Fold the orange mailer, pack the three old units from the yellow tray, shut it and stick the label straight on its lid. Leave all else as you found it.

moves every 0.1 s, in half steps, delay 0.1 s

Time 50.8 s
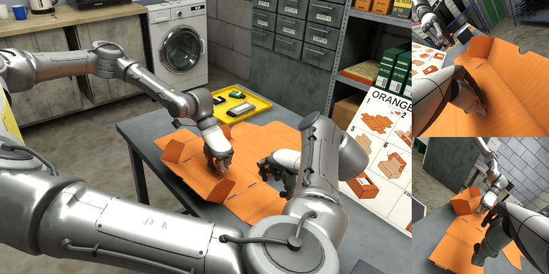C533 R541644407487598517442479579028t515521622i517582623m507547580r489543571e519586309 L505667453500600500440500580000t519458618i521449619m508452568r488454560e416595514

R531532450e496512487 Lt501485496
R523556463e496524497 Lt501485496
R515564478e497532506 Lt501485496
R505556491500500500500e499532510 Lt501485496
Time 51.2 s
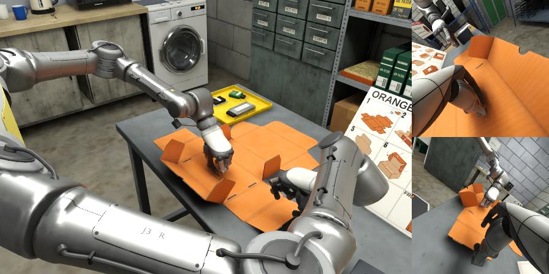C533 R547654398487598518442478579027t515521622i517581623m507547580r489543571e518590307 L505667453500600500440500580000t519459618i521449619m508452568r488454560e416595514

R500534498e499518506 Lt501485496
R498514502 Lt501485496
R500502502 Lt501485496
Lt501485497
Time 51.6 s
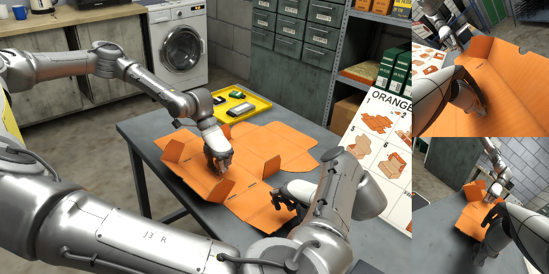C533 R547658398487597518442478579027t515521622i517581623m507547580r489543571e518592308 L505667453500600500440500580000t519458618i521449619m508452568r488454560e416595514

Lt501485496
R498502502502500502500 Lt501485496
R499506504507498507500 Lt501485496
R501512506513498510500 Lt501485496
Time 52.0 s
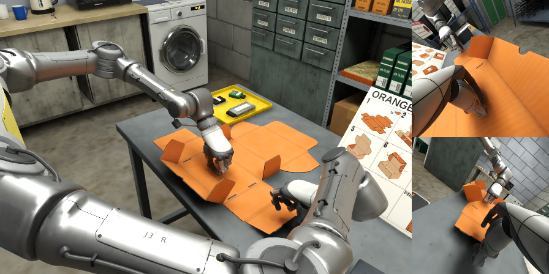C533 R547659398486597519442476578027t515521622i517581623m507547580r489543571e518592308 L505667453500600500440500580000t519458618i521449619m508452568r488454560e416595514

R503518505513498510500 Lt501485496
R502524502509498507500 Lt501485496
R499522504 Lt501485496
R497516504502500500500 Lt501485496
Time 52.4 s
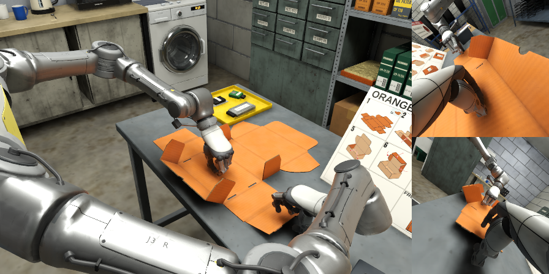C533 R548663399479594527443466575027t515521622i517581623m507547580r489543571e517598310 L505667453500600500440500580000t519459618i521449619m508452568r488454560e416595514

R493508507504500503500 Lt501485497
R490500513507500505500 Lt501485497
R485494518511500508500 Lt501485496
R483490520513500510500 Lt501485496
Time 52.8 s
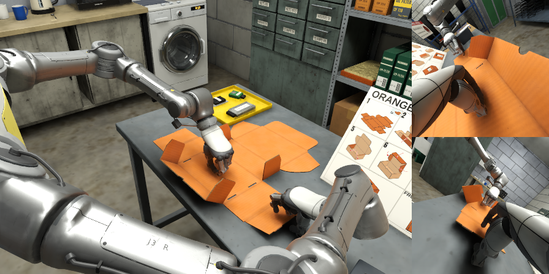C533 R546663402476592532444460573027t515521622i517581623m507547580r489543571e517602312 L505667453500600500440500580000t519458618i521449619m508452568r488454560e416595514

R483482518513500510500 Lt501485496
R487470518511500510500 Lt501485496
R488464516e502490500 Lt501485496
R488462516e505480497 Lt501485496
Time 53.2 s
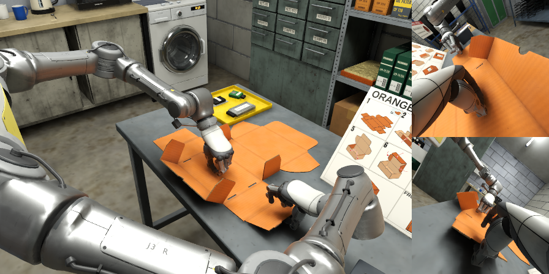C533 R543658405471588538447452570027t515520622i517581623m507547580r489543571e517602312 L505667453500600500440500580000t519458618i521449619m508452568r488454560e416595514

R486464516496500497500 Lt501485496
R483466520493500495500t500501500 Lt501485496
R483466524489500490500 Lt501485496
R481470524487500488500 Lt501485496
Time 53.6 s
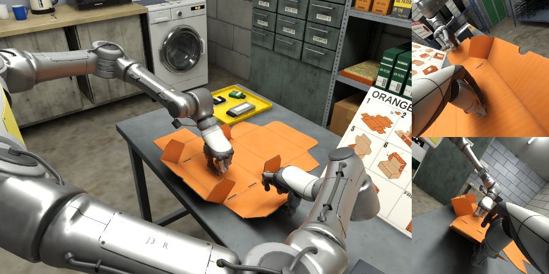C533 R540651408473590535446456572028t515520622i517581623m507547580r489543571e517598311 L505667453500600500440500580000t519458618i521449619m508452568r488454560e416595514

R483474522487500490500 Lt501485496
R488484516491500493500 Lt501485496
R493492509495500495500t500502500 Lt501485496
Lt501485496
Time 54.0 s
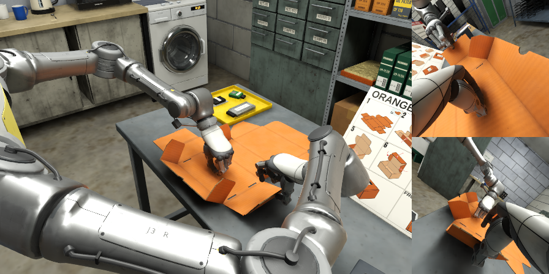C533 R538647412479594527443466575028t515520622i517581623m507547580r489543571e519592311 L505667453500600500440500580000t519458618i521449619m508452568r488454560e416595514

R498500502 Lt501485496
Lt501485496
Lt501485496
Lt501485496
R497500504t501502500 Lt501485496
Lt501485496
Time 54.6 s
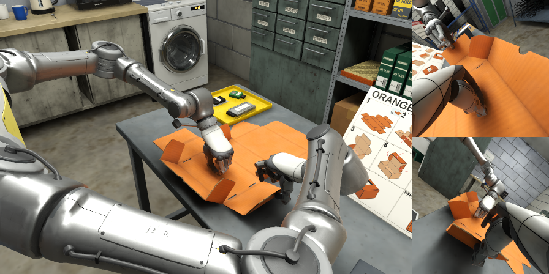C533 R537647412480594527443466575027t515520622i517581623m507547580r489543571e519592311 L505667453500600500440500580000t519458618i521449619m508452568r488454560e416595514

Lt501485496
Lt501485496
Lt501485496
Rt500501500i500499500 Lt501485496
R497500504498500500500t500500499i500496500 Lt501485496
R499498504496500497500t500499500i500495500 Lt501485496
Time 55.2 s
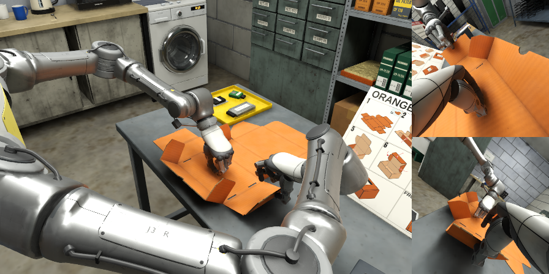C533 R537647412480594527443466575027t515520622i517580623m507547580r489543571e519592311 L505667453500600500440500580000t519458618i521449619m508452568r488454560e416595514

R499496504493500495500i501495500 Lt501485496
R502494502491500493500i501495500 Lt501485496
R501494504491500493500i500495500 Lt501485496
R501494504489500490500i500495500e505480509 Lt501485496
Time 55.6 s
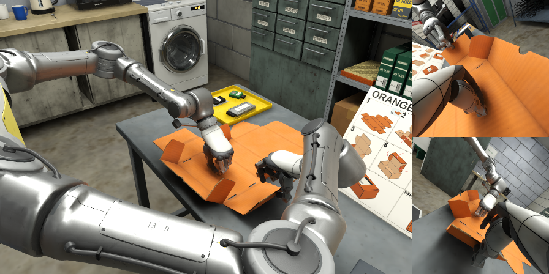C533 R538646412484596521442473577025t514518622i518572624m507547580r489543571e520589312 L505667453500600500440500580000t519458618i521449619m508452568r488454560e416595514

R499496504491500493500i500495500 Lt501485496
R500496502495500495500i501495500 Lt501485496
R500498502496500497500i501495500 Lt501485496
Ri500495500 Lt501485496
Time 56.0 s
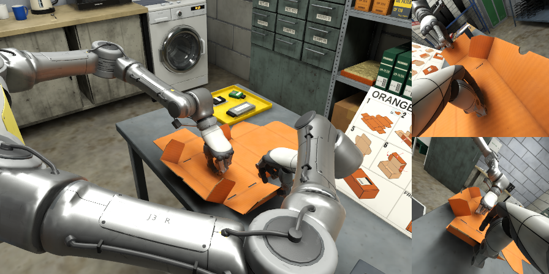C533 R538645413487598517441479578022t514518622i519567624m507547580r489543571e520586313 L505667453500600500440500580000t519458618i521449619m508452568r488454560e416595514

Ri500495500 Lt501485496
Ri500495500 Lt501485496
Ri501495500 Lt501485496
Ri501495500 Lt501485496
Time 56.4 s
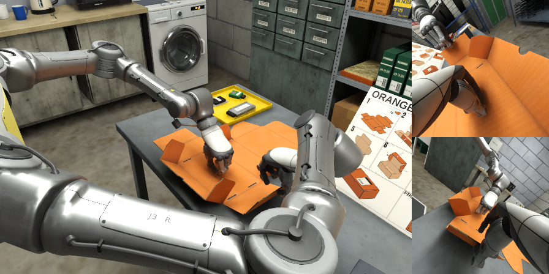C533 R538645413488598516441479578020t514518622i519562624m507547580r489543571e520586314 L505667453500600500440500580000t519458618i521449619m508452568r488454560e416595514

Ri501495500 Lt501485496
Rt500504500i500498499 Lt501485496
Rt500507499i500497497m500500498r500501498 Lt501485496
Rt501509498i501495496m500500496r500500497 Lt501485496
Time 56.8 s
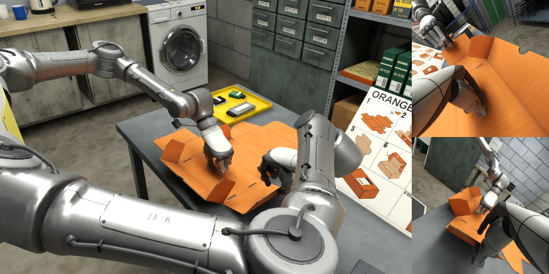C533 R539645413488598516441479578016t515520622i520557623m507547580r489543571e520586314 L505667453500600500440500580000t519458618i521449619m508452568r488454560e416595514

Rt501508498r500500497 Lt501485496
Rt501508499i501495499m500500497r500500497 Lt501485496
Rt500506500m500500497r500500497 Lt501485496
Rt500505500i500497500m500500497r500500497 Lt501485496
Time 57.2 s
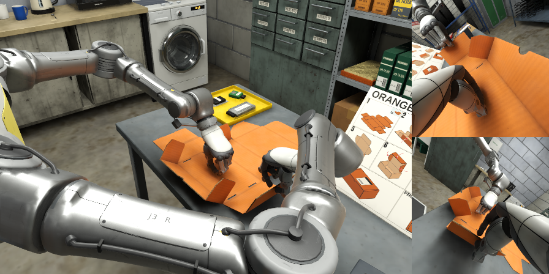C533 R539645413488598516441479578005t516528621i521551620m507547575r489544567e520586314 L505667453500600500440500580000t519458618i521449619m508452568r488454560e416595514

Rt500507499i500495498m500500497r500501497 Lt501485496
Rt501507499i501495498m500500497r500501497 Lt501485496
Rt500507499m500500497r500501497 Lt501485496
Rt500506499m500501497 Lt501485496
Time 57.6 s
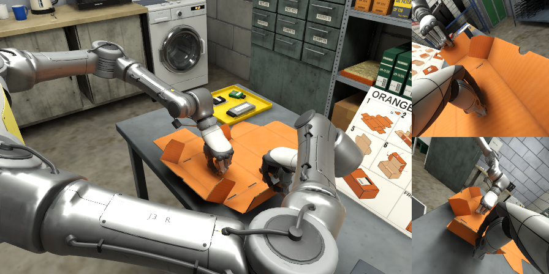C533 R539645413488598516441479578000t517532621i522547620m507547570r489545562e520586314 L505667453500600500440500580000t519458618i521449619m508452568r488454560e416595514

R493494505498500500500t500506499r500501498 Lt501485496
R488484513496500497500t500506499m500501499 Lt501485496
R483476522495500495500t500506499i499497498m500501499r500502499 Lt501485497
R476468529493500493500t500506499 Lt501485497
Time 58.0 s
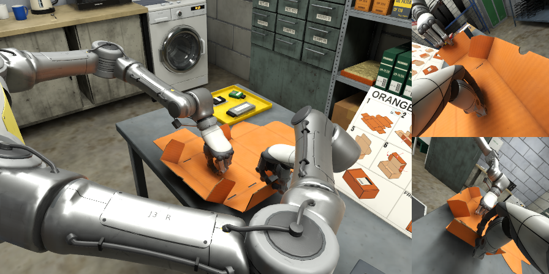C533 R537643414489598515440481578000t517532621i522548620m507548568r489546560e521585314 L505667453500600500440500580000t519458618i521449619m508452568r488454560e416595514

R473468533489500492500i500496498e507466521 Lt501485496
R471470536489500492500 Lt501485496
R469474538491500493500 Lt501485496
R468478540491500493500 Lt501485496
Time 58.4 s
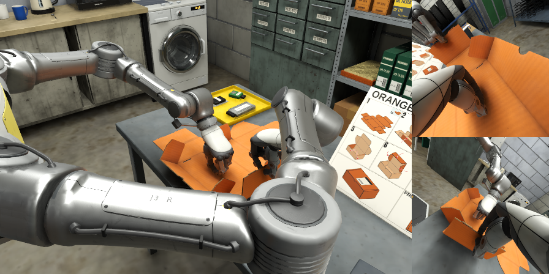C533 R531636422495600507440491579000t517532622i521548621m507549567r489547560e522577320 L505667453500600500440500580000t519458618i521449619m508452568r488454560e416595514

R468486540491500493500 Lt501485496
R466490542491500493500 Lt501485496
R466494544495500495500i501495496 Lt501485496
R468500544496500497500 Lt501485496
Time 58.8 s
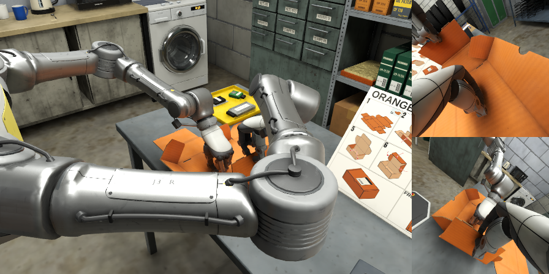C533 R526633429499600501440499580001t517532622i521549622m507549567r489547560e523574326 L505667453500600500440500580000t519458618i521449619m508452568r488454560e416595514

R471504538e502500531 Lt501485496
R476506531e501500522 Lt501485496
R483506522 Lt501485496
Lt501485496
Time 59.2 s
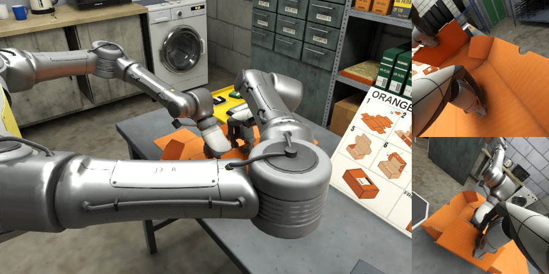C533 R520633436500600499440501580002t517532621i522551623m507549567r489547560e524573334 L505667453500600500440500580000t519458618i521449619m508452568r488454560e416595514

Lt501485496
Lt501485496
Rt500505500i500491494 Lt501485496
Rt500502500i500496497 Lt501485496
R500502500t500500499i499500500 Lt501485496
Rt500499500i500501500 Lt501485496
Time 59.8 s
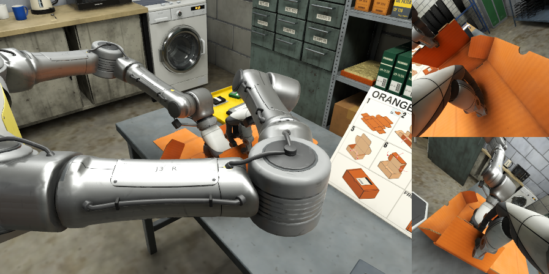C533 R520633437500600499440501580003t517531621i522552623m507549567r489547560e524573334 L505667453500600500440500580000t519458618i521449619m508452568r488454560e416595514

R500500502 Lt501485496
R500494502t500499500i500501500 Lt501485496
R500484500t500498500i500502501 Lt501485496
R502470498t499494500i500506501m500500501r500499501 Lt501485496
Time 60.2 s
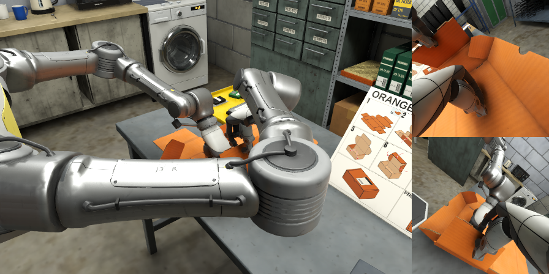C533 R520632437500600500440500580006t516529621i522553623m507549567r489547560e524573334 L505667453500600500440500580000t519458618i521449619m508452568r488454560e416595514

R503456496t498490501i498512501m500499506r500498505 Lt501485496
R506452497t498487502i498517500r500497507 Lt501485496
R514454500502500502500t496480507i496519500m500500506r500497507 Lt501485496
R533466511507502505500t498488507i497515499m500500506r500499506 Lt501485496
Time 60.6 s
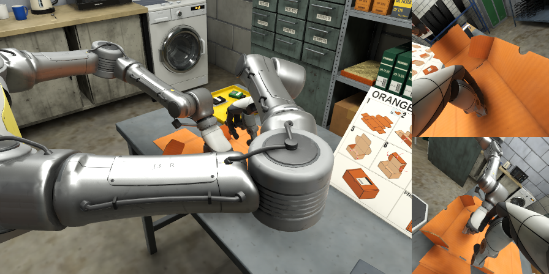C533 R522622436499600501440499580030t513513625i519572624m507548574r489544567e524569333 L505667453500600500440500580000t519458618i521449619m508452568r488454560e416595514

R556486520511506508500t499498504m500499506e501514510 Lt501485496
R573508528515508510500t501503501e501524522 Lt501485496
R580526535516508512500t501506498i499501500r500500501 Lt501485496
R575542539513506510500t501504497 Lt501485497
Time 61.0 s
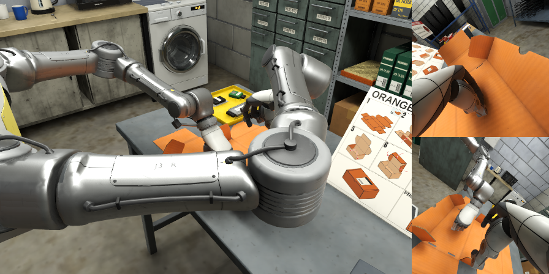C533 R536622442492599511444486582036t513512629i517580623m507547580r489544571e524574338 L505667453500600500440500580000t519458618i521449619m508452568r488454560e416595514

R568556538507504505500t501504497 Lt501485497
R554570534504502501500t501503497 Lt501485497
R539580526502502498500t501503498 Lt501485496
R524574517t501502498e490536541 Lt501485496
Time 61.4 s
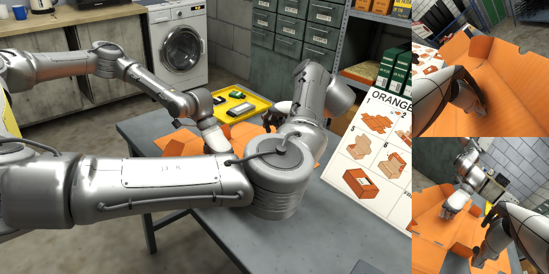C533 R548634448489598515446481582031t514516625i517580623m507547580r489543571e523582348 L505667453500600500440500580000t519458618i521449619m508452568r488454560e416595514

R511556508500500498500t501502498 Lt501485496
R502534502t501503498 Lt501485496
Lt501485496
Rt500502500 Lt501485496
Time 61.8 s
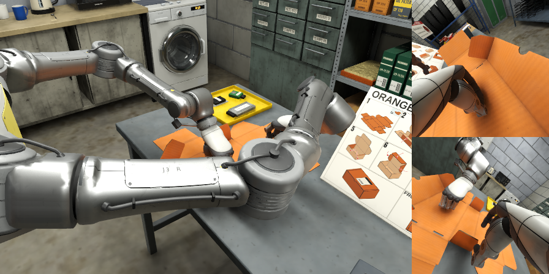C533 R550644449489598516446481582028t515519622i517580623m507547580r489543571e521588354 L505667453500600500440500580000t519458618i521449619m508452568r488454560e416595514

Lt501485496
Rt500499500 Lt501485496
R498504502t500502500i500496500 Lt501485496
R499508504t501503500i501495500 Lt501485496
R501516504t501504500i501495500 Lt501485496
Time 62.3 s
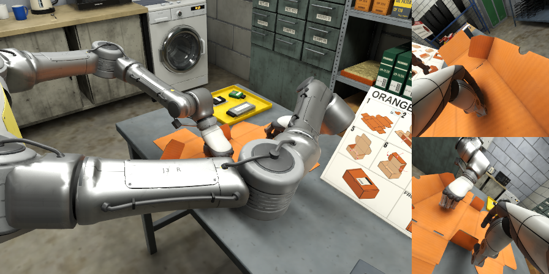C533 R550645450490598515446481582024t515522622i517577623m507547580r489543571e521588355 L505667453500600500440500580000t519458618i521449619m508452568r488454560e416595514

R501522504t501505500i501495500 Lt501485496
R502526502t501504500i500496500 Lt501485496
R501528504t501505500i500496500 Lt501485496
R501528504t501505500i500496500 Lt501485496
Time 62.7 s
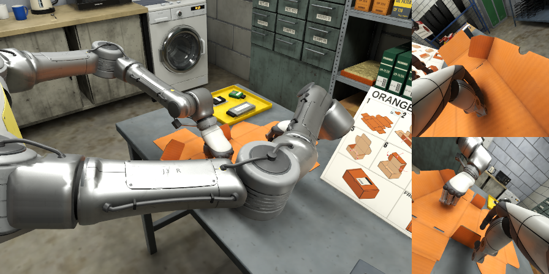C533 R551650450489598515446481582016t516527622i518572623m507547580r489543571e520591357 L505667453500600500440500580000t519458618i521449619m508452568r488454560e416595514

R501528504t501505500i501496500 Lt501485496
R501522504t501505500i501495500 Lt501485496
R499516504t501505500i501496500 Lt501485496
R500510502t501505500i500496500 Lt501485496
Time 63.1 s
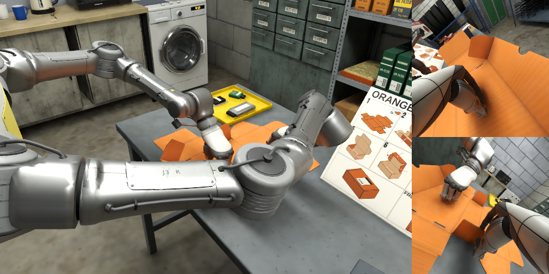C533 R551654451489598516446481582008t517533622i519567623m507547580r489543571e519593359 L505667453500600500440500580000t519458618i521449619m508452568r488454560e416595514

Rt501505500i500496500 Lt501485496
Rt501505500i500496500 Lt501485496
Rt501505500i501495500 Lt501485496
Rt501505500i501495500 Lt501485496
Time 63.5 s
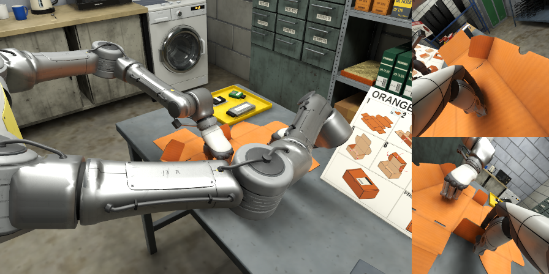C533 R552655451489598516446481582000t518540622i519561624m507547580r489543571e519594360 L505667453500600500440500580000t519458618i521449619m508452568r488454560e416595514

Rt501505500i501495500 Lt501485496
Rt501505500i500495500 Lt501485496
Rt500504498i500495497 Lt501485496
Rt501512494i502488492m500500497r500500497 Lt501485496
Rt502519490i504482487 Lt501485496
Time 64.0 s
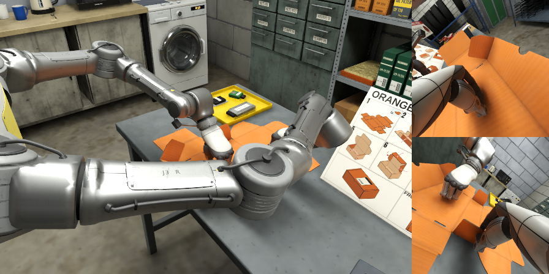C533 R552655451490598515446481582000t518543622i519558623m507547579r489544570e519594360 L505667453500600500440500580000t519458618i521449619m508452568r488454560e416595514

Rt502520490i504482488m500500496r500500497 Lt501485496
R492494497t502520490i504482488m500500497r500500497 Lt501485496
R487488494t502520490m500500497r500500497 Lt501485496
R479482489t502520490m500500497r500500497 Lt501485496
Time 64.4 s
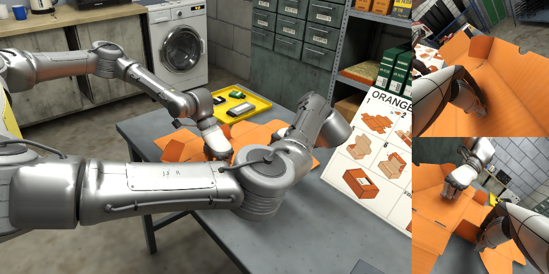C533 R551654450490598515446482582000t519544622i520557623m507547575r489544567e519594359 L505667453500600500440500580000t519458618i521449619m508452568r488454560e416595514

R472480486t502520491m500500497r500501497e511486461 Lt501485496
R466480481t502520491m500500497r500501497 Lt501485497
R463482479t502520490m500500497r500501497 Lt501485497
R461488476t502520490m500501497 Lt501485496
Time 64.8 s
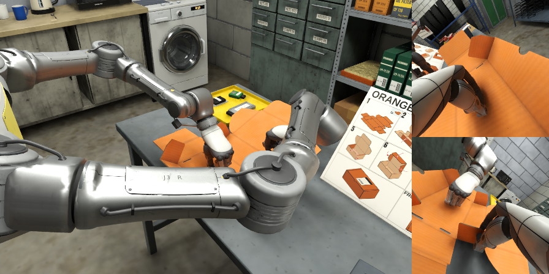C533 R545650447490598515446482582000t519544622i520557623m507547570r489545562e522591347 L505667453500600500440500580000t519458618i521449619m508452568r488454560e416595514

R461492476t502520490r500501498 Lt501485496
R461498476t502520491m500501498r500502499 Lt501485496
R461502476t502520490 Lt501485496
R463508475t502520490 Lt501485496
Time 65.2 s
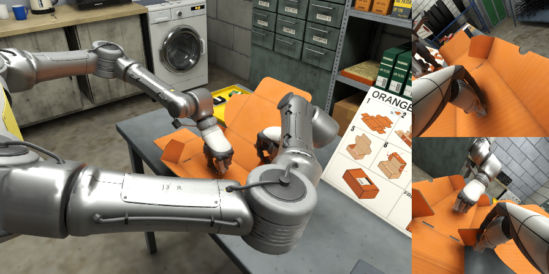C533 R539649442491598515446482582000t519544622i520557623m507548568r489546560e522590340 L505667453500600500440500580000t519458618i521449619m508452568r488454560e416595514

R465514477t502520490 Lt501485496
R465520479t502520491e498504469 Lt501485496
R467524479t502520491 Lt501485496
R474524484t502520491 Lt501485496
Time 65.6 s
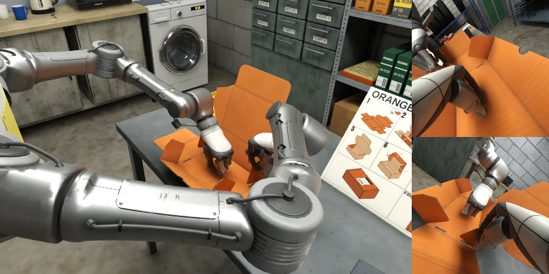C533 R532651437491598516446482582000t519543621i520557623m507548567r489547560e522590332 L505667453500600500440500580000t519458618i521449619m508452568r488454560e416595514

R481522489t502520491 Lt501485496
R489516494t502520491 Lt501485496
Rt502520491 Lt501485496
Rt502520491 Lt501485496
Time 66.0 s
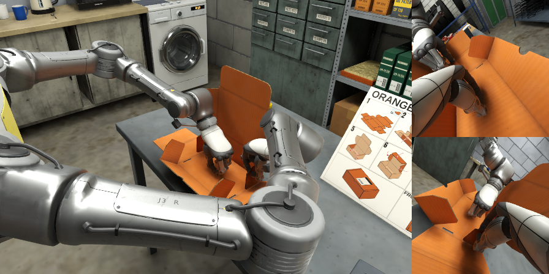C533 R529653435490598516446482582000t519544621i520557623m507548567r489547560e522590329 L505667453500600500440500580000t519458618i521449619m508452568r488454560e416595514

Rt502520491 Lt501485496
Rt502520491 L494520503t501485497
Rt502520491 L493506505t500491499i501505497m499500502r501501502
Rt502520491 L491488507500498500500t498503502i498491502m499500505r501502506
Rt502520491 L490456511500496500500t497513503i497481503m499501510r500502507
Rt502520491 L488424513498494498500t497514503i497481503m500501506r500501506
